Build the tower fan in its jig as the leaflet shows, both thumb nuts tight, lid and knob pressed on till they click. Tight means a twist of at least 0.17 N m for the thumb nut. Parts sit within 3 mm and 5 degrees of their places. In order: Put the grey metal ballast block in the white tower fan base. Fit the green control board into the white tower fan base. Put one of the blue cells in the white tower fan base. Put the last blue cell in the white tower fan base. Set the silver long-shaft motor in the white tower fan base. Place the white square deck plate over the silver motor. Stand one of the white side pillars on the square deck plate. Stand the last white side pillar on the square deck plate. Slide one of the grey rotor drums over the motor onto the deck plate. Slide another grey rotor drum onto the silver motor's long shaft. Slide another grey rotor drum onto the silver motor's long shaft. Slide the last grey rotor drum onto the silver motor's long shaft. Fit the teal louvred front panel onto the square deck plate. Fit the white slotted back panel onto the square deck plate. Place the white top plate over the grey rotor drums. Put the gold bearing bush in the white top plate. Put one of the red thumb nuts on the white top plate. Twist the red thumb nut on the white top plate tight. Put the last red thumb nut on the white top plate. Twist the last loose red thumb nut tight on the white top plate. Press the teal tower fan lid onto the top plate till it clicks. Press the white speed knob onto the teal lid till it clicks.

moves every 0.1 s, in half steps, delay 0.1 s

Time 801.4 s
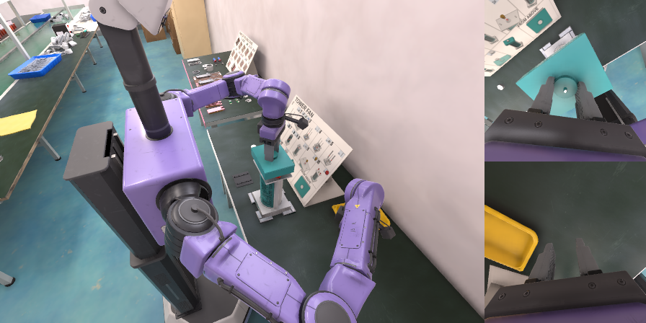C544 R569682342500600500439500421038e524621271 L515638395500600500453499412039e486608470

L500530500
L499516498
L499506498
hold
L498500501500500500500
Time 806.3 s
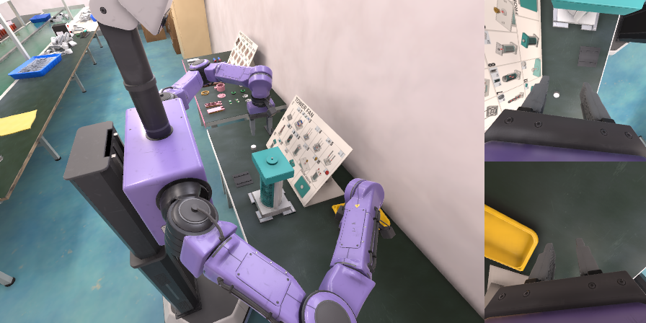C544 R569682342500600500439500421038e524621271 L508649443500600499401500488056e444606499

L485596596502556499500
L485596596502556499500
L485594596500554500500
L484594594500554500500
L484594594499554498500
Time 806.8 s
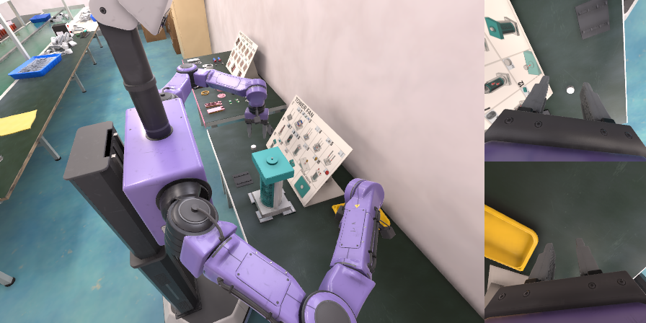C544 R569682342500600500439500421038e524621271 L505669463500600500404500528056e429609501

L484594594501554497500
L485590592501552497500
L487576577502544499500
L491560559502534499500
L494534535502520499500
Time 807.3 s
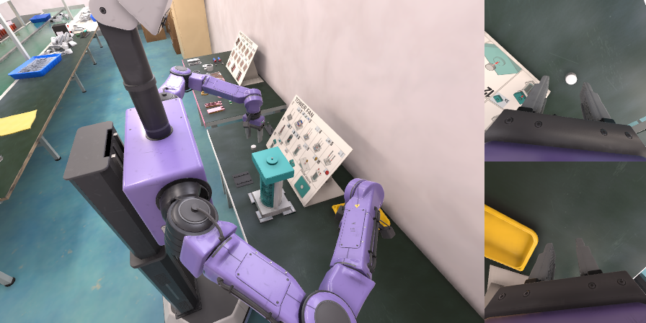C544 R569682342500600500439500421038e524621271 L502688482500600499421500561056e423611501

L498516517
hold
hold
L500502500500500500493
L499518498
